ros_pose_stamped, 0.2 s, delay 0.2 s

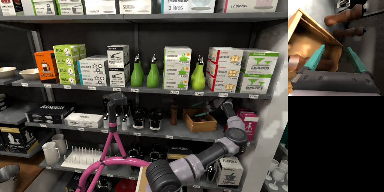R 467 608 135, -71 42 -57, -32 52 79, 76. Camera 213 -615 741, -13 92 -38, 99 14 0
pose: {position: {x: 0.4672, y: 0.6082, z: 0.1353}, orientation: {x: 0.323, y: -0.824, z: -0.367, w: 0.287}}
gripper: {position: 0.0755}

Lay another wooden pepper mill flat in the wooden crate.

pose: {position: {x: 0.4449, y: 0.5984, z: 0.1425}, orientation: {x: 0.198, y: -0.854, z: -0.320, w: 0.359}}
